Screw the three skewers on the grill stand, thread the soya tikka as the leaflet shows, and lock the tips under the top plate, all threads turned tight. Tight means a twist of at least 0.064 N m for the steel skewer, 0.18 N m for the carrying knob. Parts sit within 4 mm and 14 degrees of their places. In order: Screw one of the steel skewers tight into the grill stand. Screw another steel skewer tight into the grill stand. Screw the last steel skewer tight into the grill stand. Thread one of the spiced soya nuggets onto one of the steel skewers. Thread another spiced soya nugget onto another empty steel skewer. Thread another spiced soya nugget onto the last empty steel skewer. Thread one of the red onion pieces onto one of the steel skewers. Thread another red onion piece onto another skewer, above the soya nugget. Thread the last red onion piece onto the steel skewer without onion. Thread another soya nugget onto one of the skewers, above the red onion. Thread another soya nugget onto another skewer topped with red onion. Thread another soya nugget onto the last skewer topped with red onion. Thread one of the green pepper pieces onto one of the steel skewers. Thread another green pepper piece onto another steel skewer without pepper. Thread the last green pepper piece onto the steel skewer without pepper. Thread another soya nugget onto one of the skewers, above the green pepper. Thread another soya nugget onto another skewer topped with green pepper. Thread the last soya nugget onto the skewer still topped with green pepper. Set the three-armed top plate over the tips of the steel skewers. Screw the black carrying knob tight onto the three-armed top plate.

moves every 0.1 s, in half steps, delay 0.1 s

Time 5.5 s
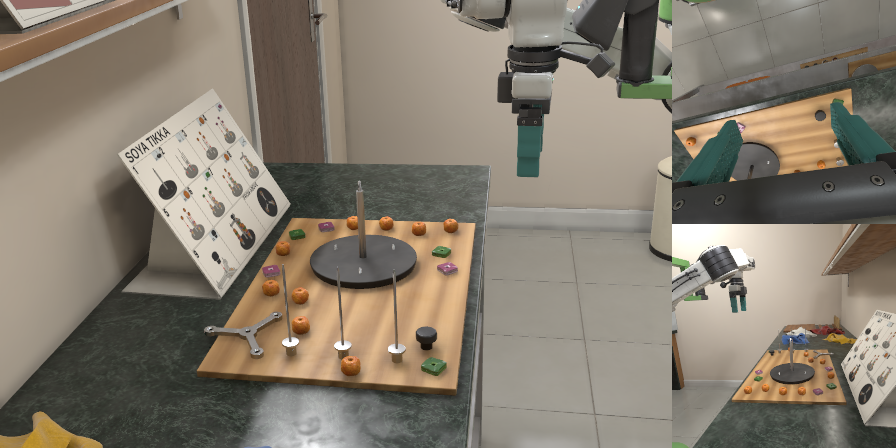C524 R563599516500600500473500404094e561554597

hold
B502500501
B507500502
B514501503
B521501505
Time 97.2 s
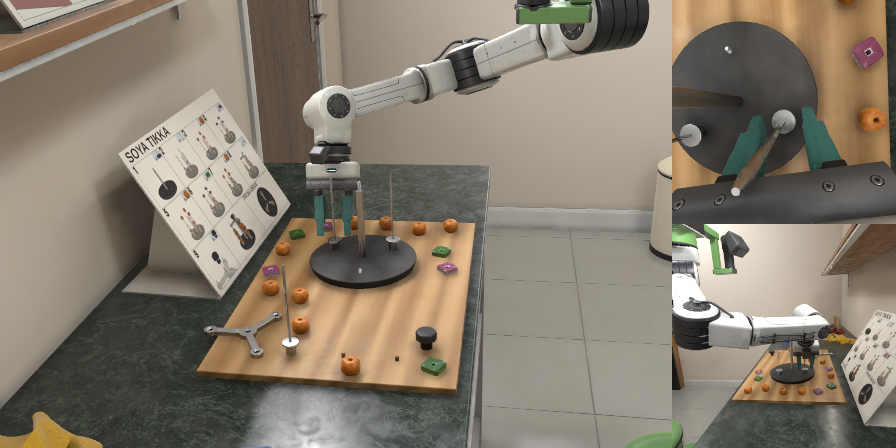C524 R491651585496592460400500509039e564594651

R494392468504484500500
R488408442509474500500
R483440417513462500500
R480466401514452502500
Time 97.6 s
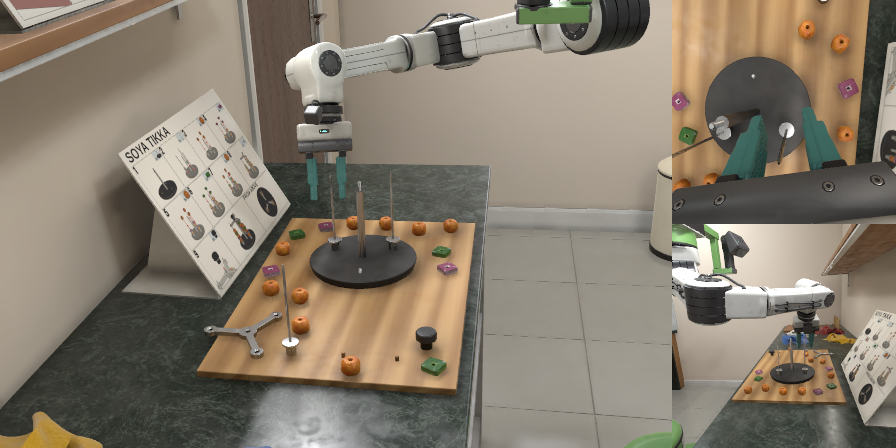C524 R489632574503594466400500491039e550581647

R478484391514448502500e395472417
R478488391515448504483
R478492391516450506500
R478490391515450508500
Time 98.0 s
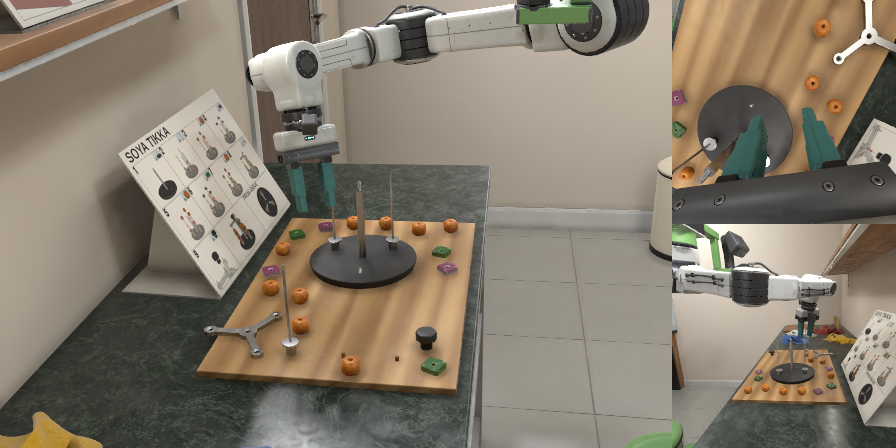C524 R484629552511597480411500455035e529574628

R478490391513448509500
R478490391511448510500
R478492391510448513500
R478492391510450513500
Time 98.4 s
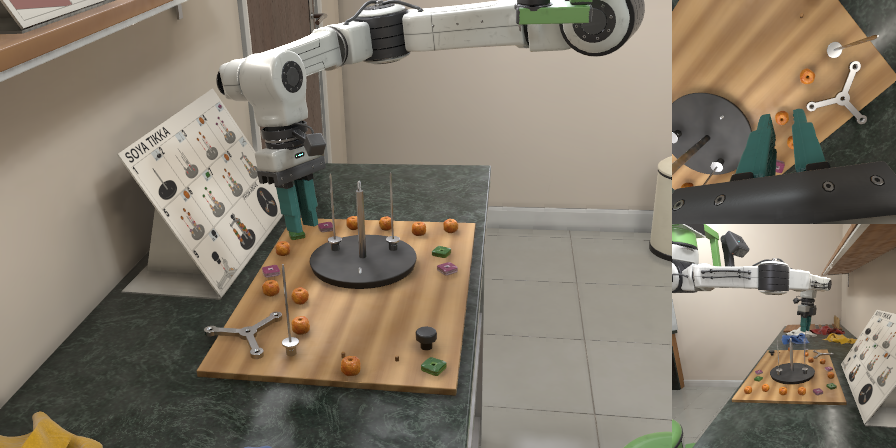C524 R479627528509599492434500425022e516568604

R478490397509452514500
R480490406506456513500
R485492430505466511500
R489496454503478507500
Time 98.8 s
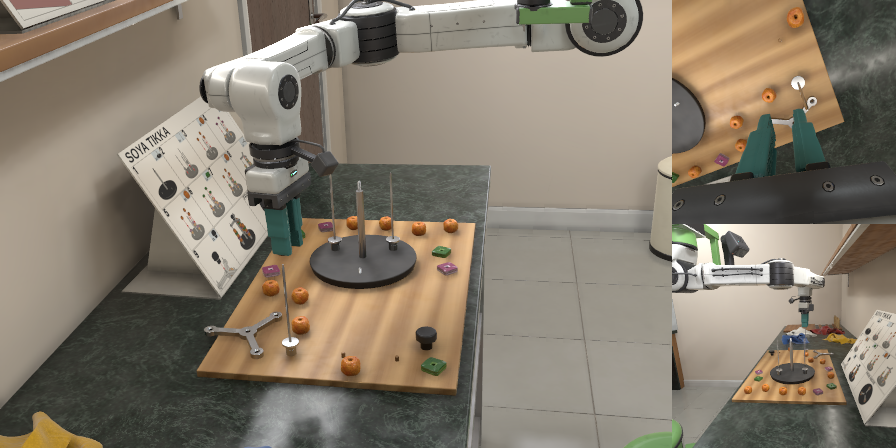C524 R475626509502600500461501408022e511563583

R495498480
hold
R500498500
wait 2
R499516498
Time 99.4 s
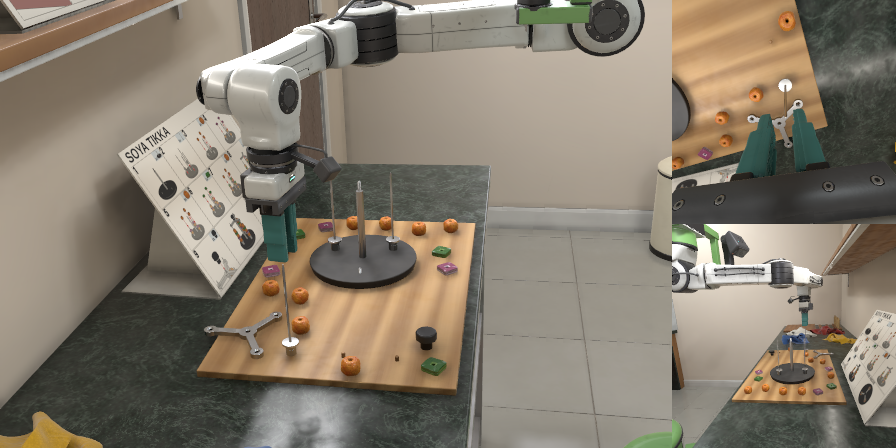C524 R475625506500600500465500406022e510563580

R497536499
R497558499
R499568498498498501500
R502562499
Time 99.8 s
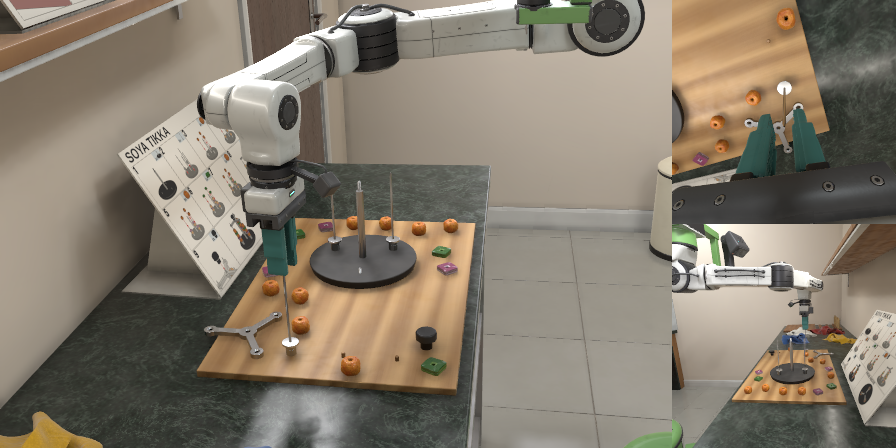C524 R474634506500600500465500406022e511569579

R501546502
R500524500
R500508500
hold
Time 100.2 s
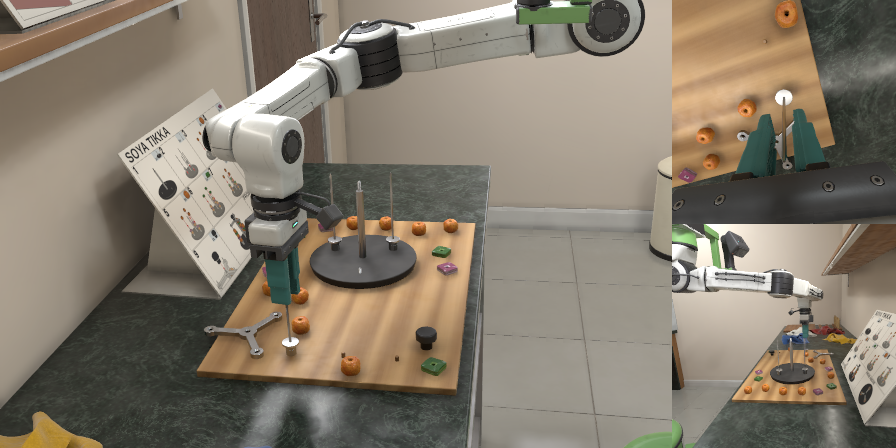C524 R474643506500600500465500406022e511572579

R500498500500500500478
hold
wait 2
R501500502
hold
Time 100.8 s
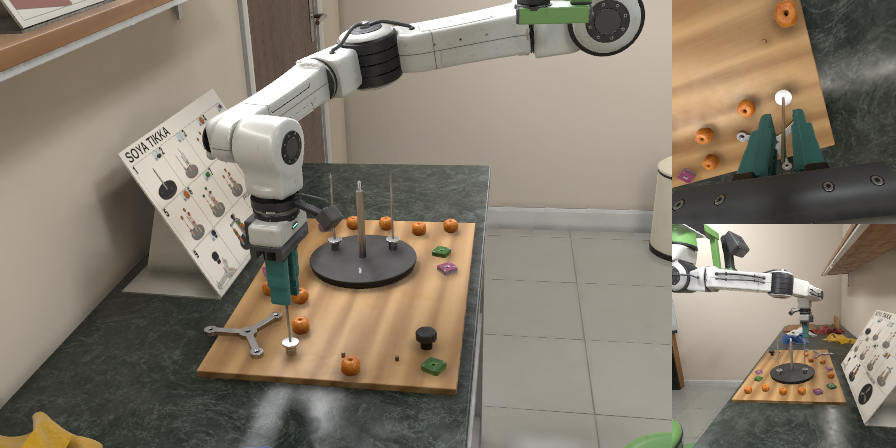C524 R474643506500600500465500406011e511572579

hold
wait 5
R502502499
hold
hold
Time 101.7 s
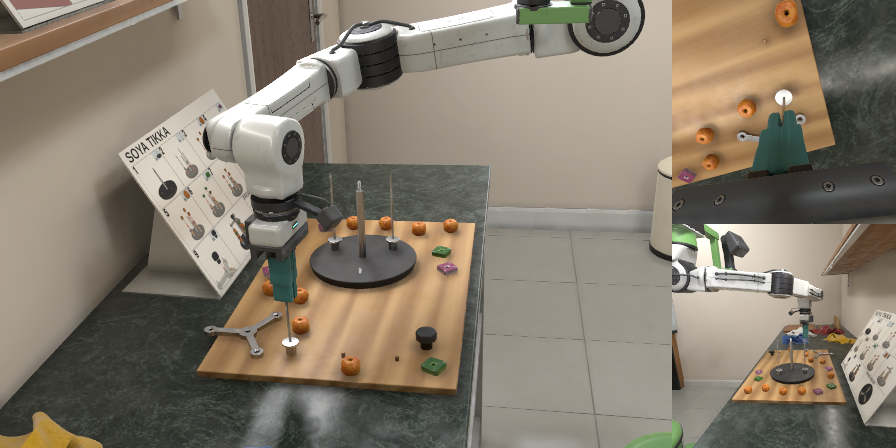C524 R474643506500600500465500406003e511572579

R500486500
R501466502
R505442511500496500500
R514432524500488500500
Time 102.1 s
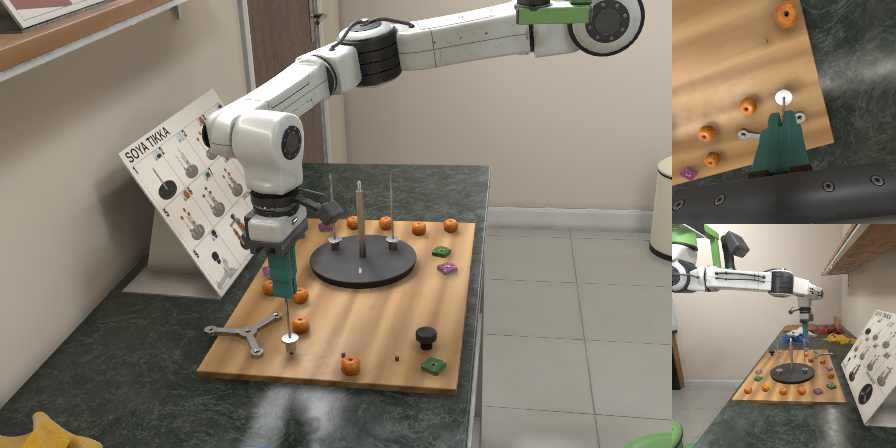C524 R474638506500600500466500406003e511569581

R526448550500476500500
R537472573500464500500
R546490589502456499500
R551496593502452499500
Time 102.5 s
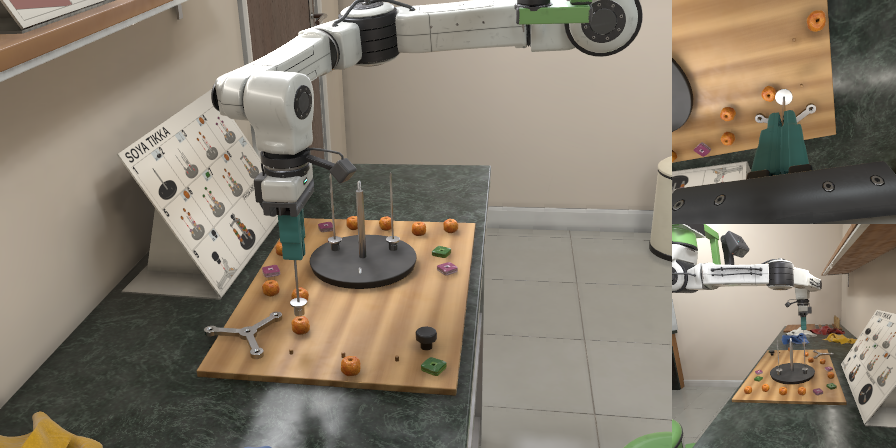C524 R480629518499600500485499401003e513564597

R550500598502450499500
R550500598499450498500
R550498598499450498500
R550498598502452499500
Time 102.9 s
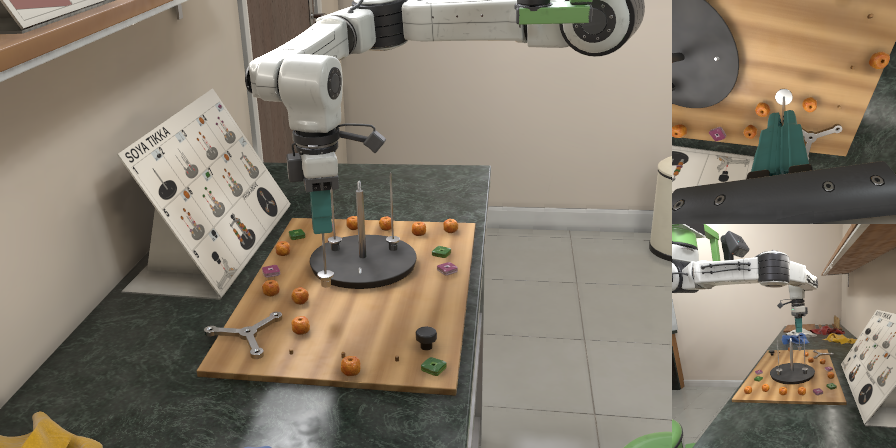C524 R491629538500600499521500402003e521563618

R548500592502454499500e556502586
R544500583502458499500
R532500563500468500500
R521500539499480498500
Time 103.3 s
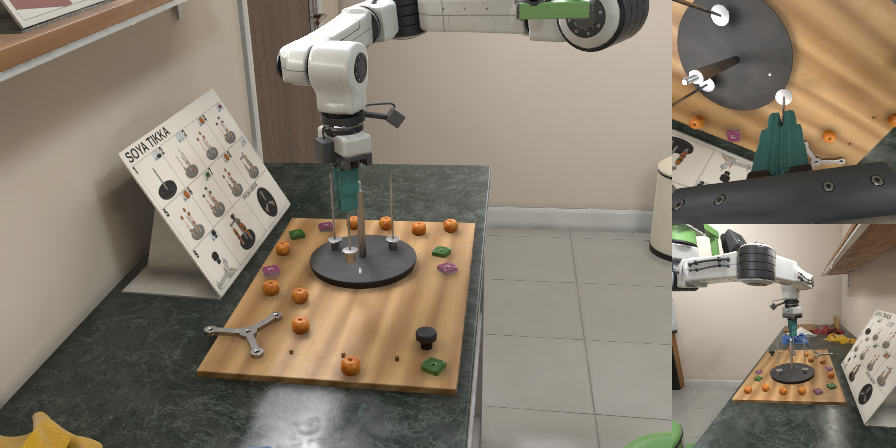C524 R500629557499600500551500414003e533562634

R510498517
R503498507502498499500
R500500500
hold
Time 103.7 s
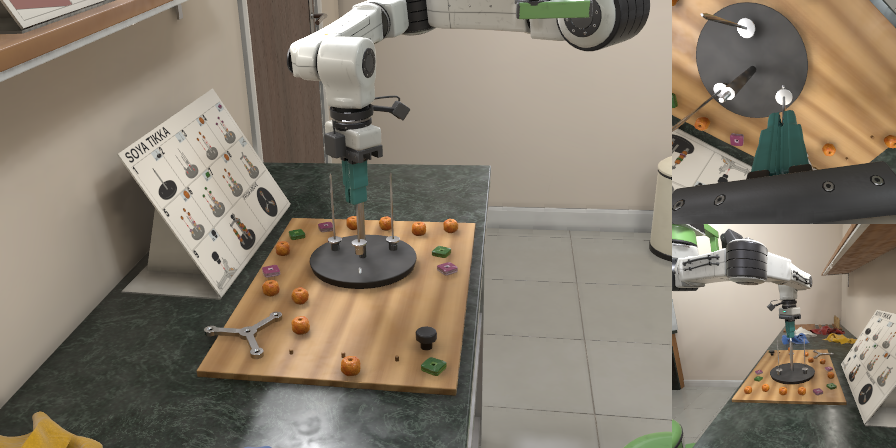C524 R502629561500600500556500417003e534562636

hold
R500514500
R499532498498500501500
R499538498e500532500
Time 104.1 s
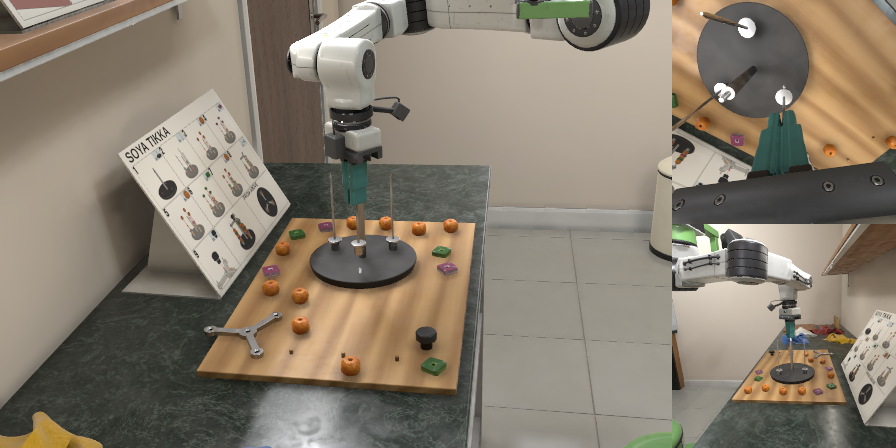C524 R502631561500600500556500417003e534564636

R498534501
R500524500
R500512500
hold
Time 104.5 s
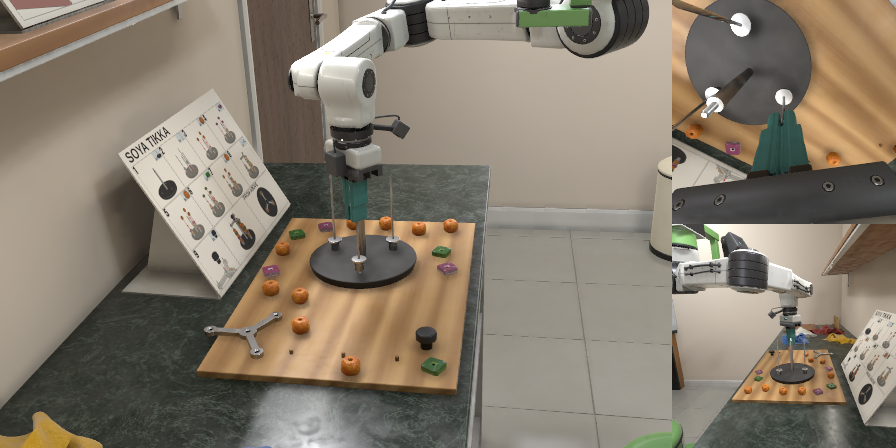C524 R502637561500600500556500417003e534568636

hold
R500504500500528500500
R500504500500562500500
R500504500500592500500
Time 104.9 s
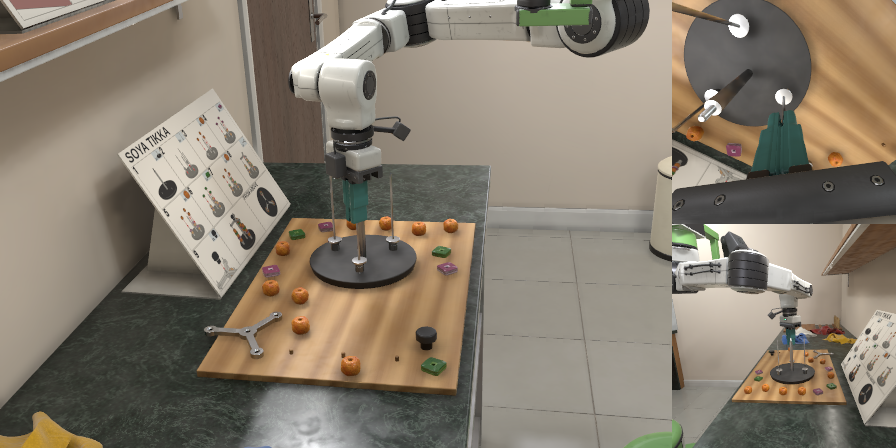C524 R502637561500600500544500410003e534568636

R500504500500610500500e502518499
R498504501500618500500
R498504501500622500500
R500504500500622500500e504524500
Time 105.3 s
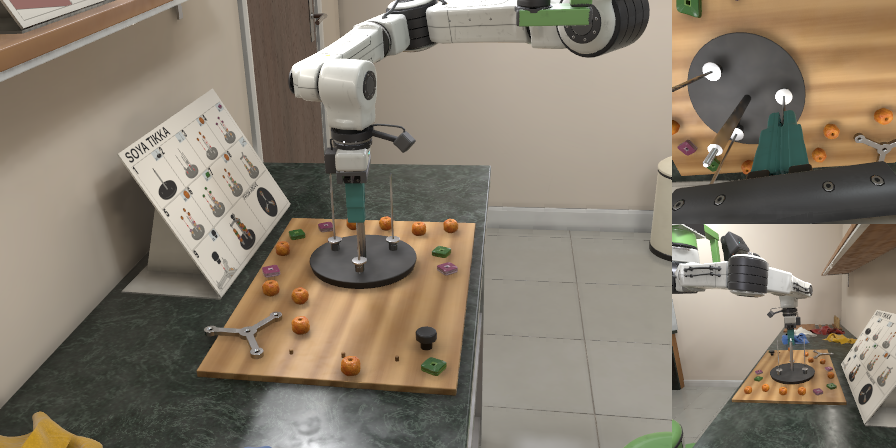C524 R502637561500600500468500405003e535571636

R500504500500622500500
R500504500500622500500
R500504500500622500500
R500504500500622500500e506530499
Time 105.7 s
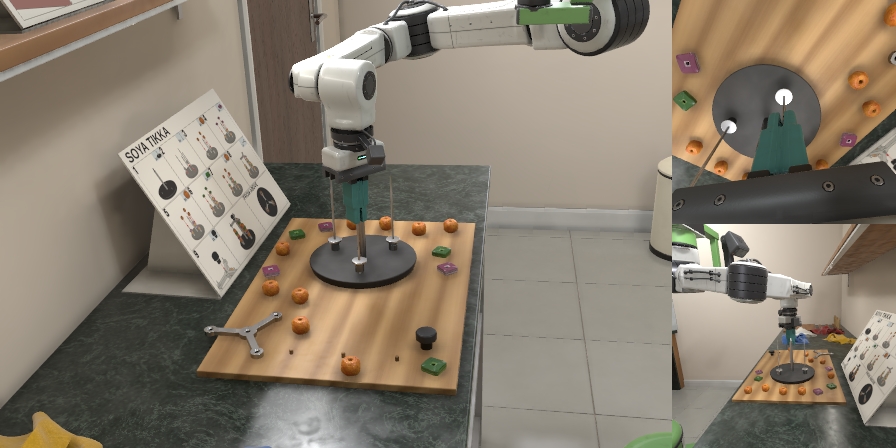C524 R502637561500600501407500464003e535575636

R500504500500622500500
R500504500500624500500
R500504500500624500500
R500504500500622500500e508534498
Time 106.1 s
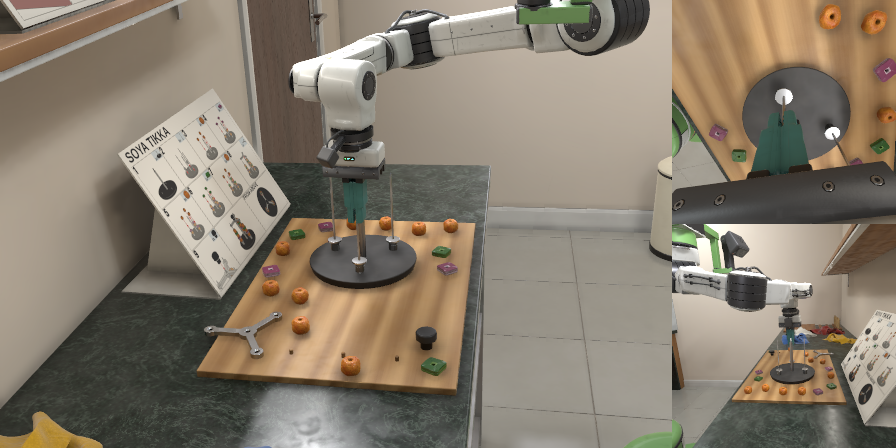C524 R502637561500600501413500550003e536580635

R500504500500622500500
R500504500500622500500
R500504500501622502500
R500504500501622502500e510540493
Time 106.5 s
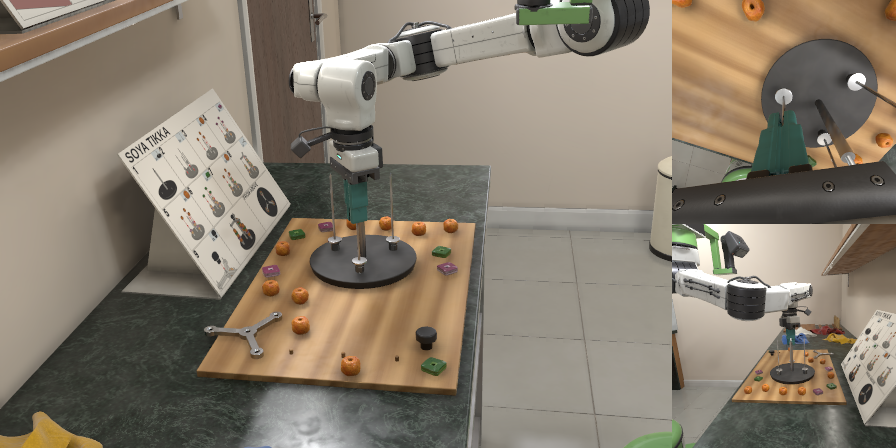C524 R502637561501600500482500598003e538586635

R500504500500622500500
R500504500500622500500
R500504500500622500500
R500504500500624500500
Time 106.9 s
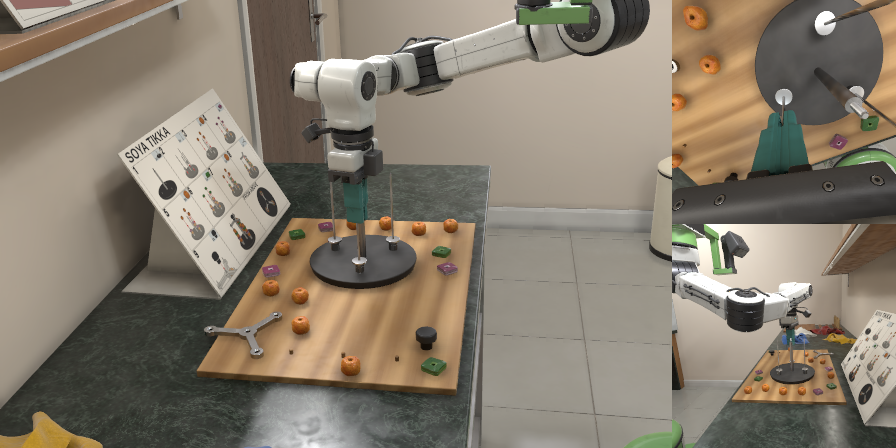C524 R502637561500600500564500576003e539594633

R499504498500624500500
R499504498500622500500e511546481
R500506500500618500500
R500504500500598500500e504510498
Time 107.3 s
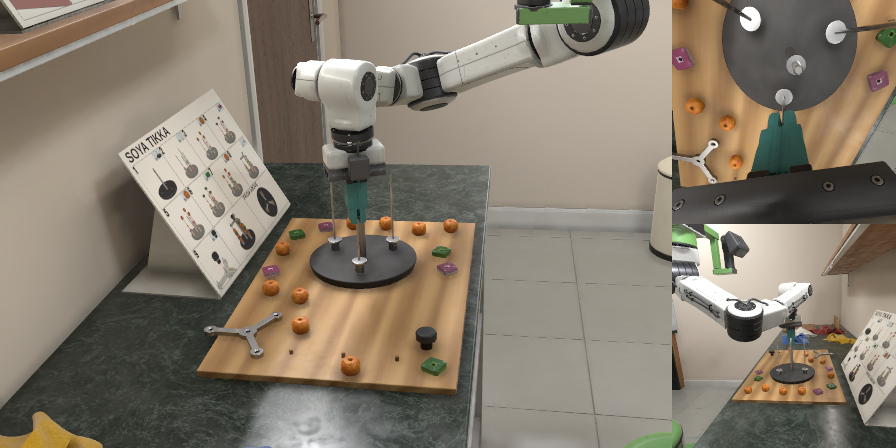C524 R502637560500600500600500510003e541599630

R500506500500572500510e493472514
R500506500500540500500
hold
R500502500
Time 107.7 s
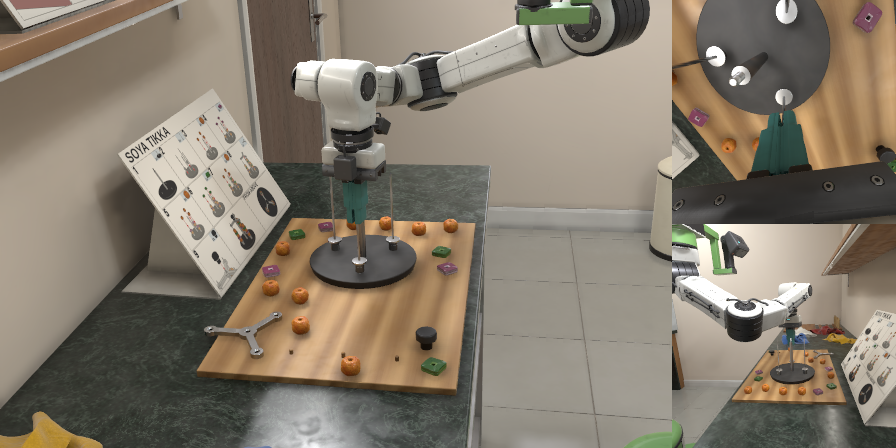C524 R502638560500600500590500457012e540599631

R500498500500496500500
R500498500500472500500
R500500500500444500500
R500498500500418500500e487442519
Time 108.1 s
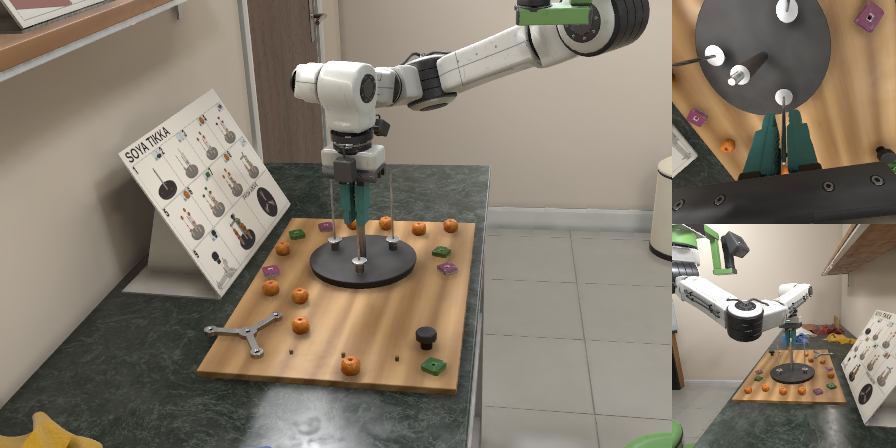C524 R502638560500600500595500469013e540596632

R501498502500398500500
R501498502500390500500
R502500499497388499500
R500500500498388501500
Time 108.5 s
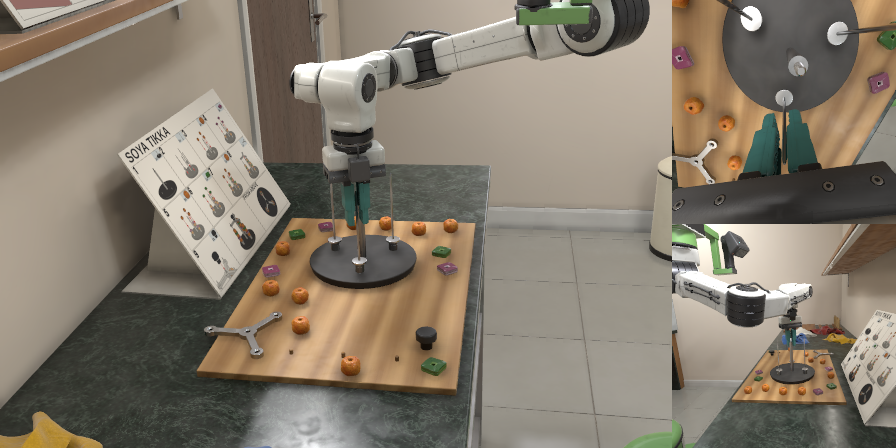C524 R502638560500600500591500541013e538586635

R501500502500388500500
R501498502500386500500
R500500500500386500500
R500500500500388500500
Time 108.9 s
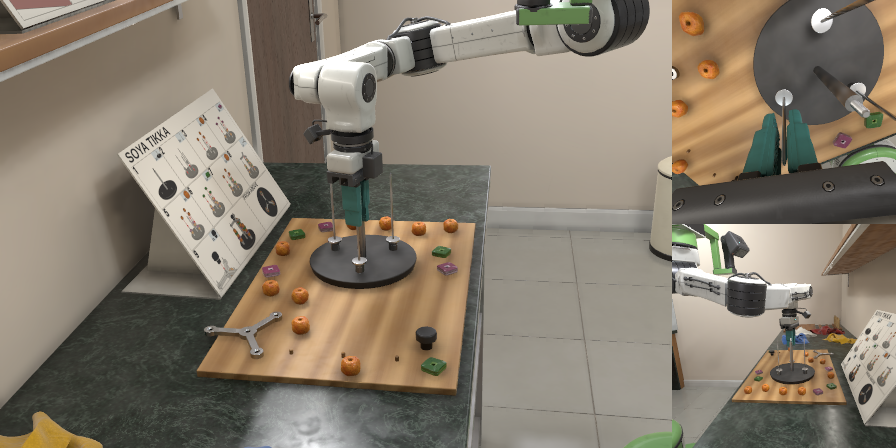C524 R502638561500600500532500595013e536580636

R500500500500388500500
R500498500500388500500
R500498500500386500500e499486503
R500498500500386500500
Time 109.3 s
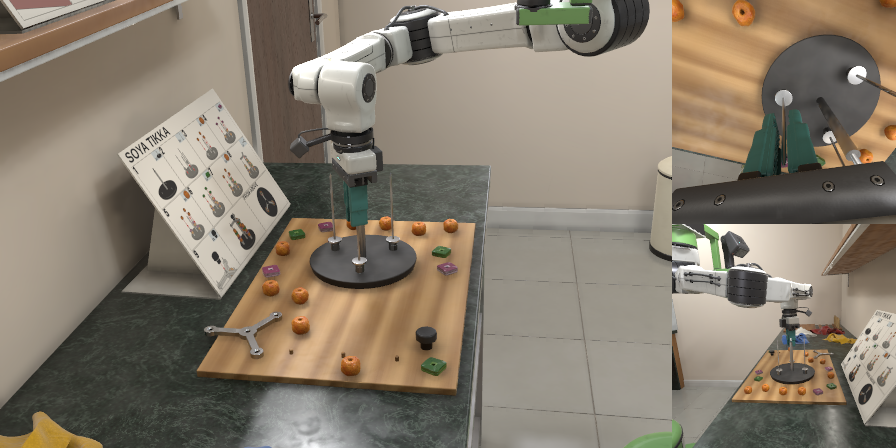C524 R502638561500600501462500593013e535576636

R500500500500388500500
R500500500500388500500
R500500500500388500500
R500498500499388498500
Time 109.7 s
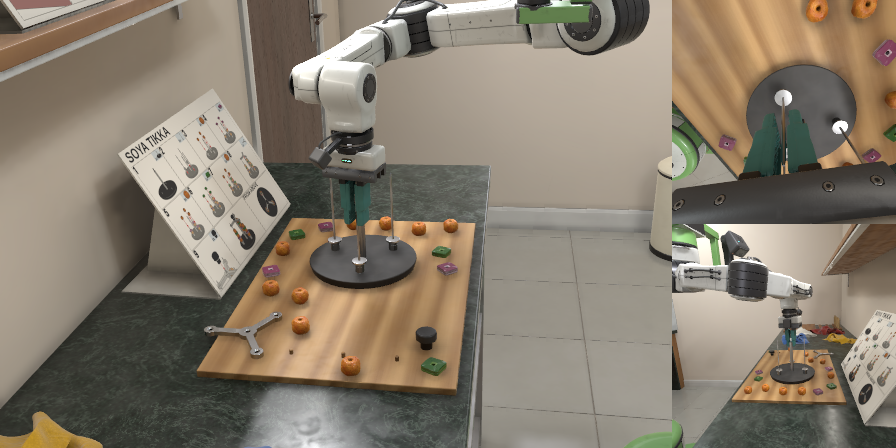C524 R502638561500600501403500525013e535571636

R500498500499386498500e497488499
R500500500500386500500
R502500499500388500500
R502498499500388500500
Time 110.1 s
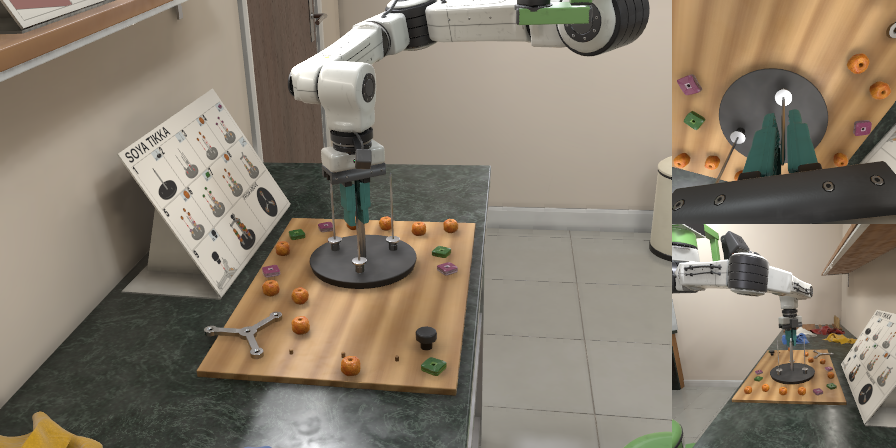C524 R502638561500600500416500446013e534568636

R500500500500390500487
R500500500500410500500e500498500
R500498500500434500500
R500498500500464500500
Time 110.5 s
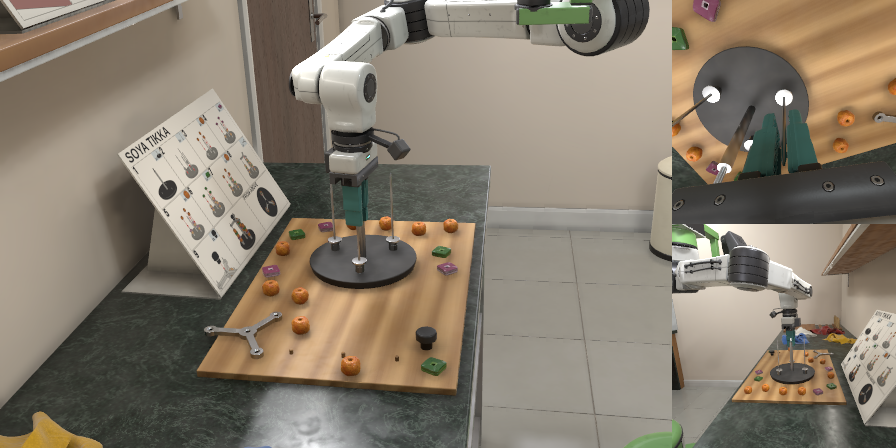C524 R502638561500600500471500404013e534566636

hold
hold
R500500500
hold
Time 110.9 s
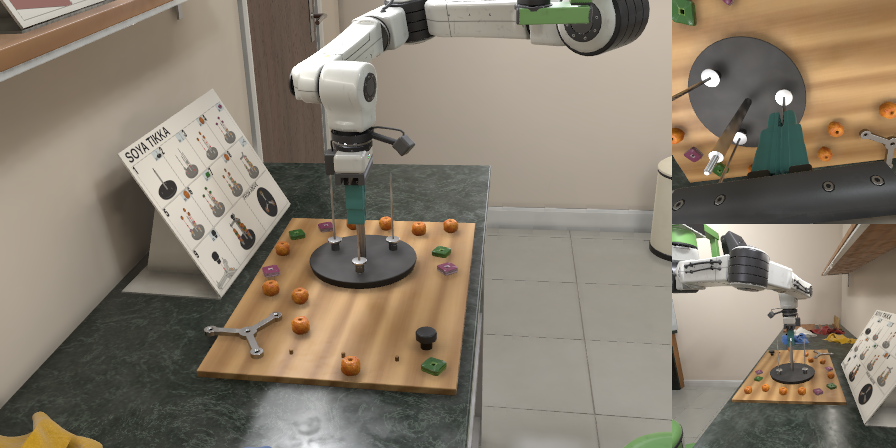C524 R502638561500600500481500402003e534566636

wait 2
R500500500500528500500
R500500500500558500500
R500500500500584500500
R500500500500602500500
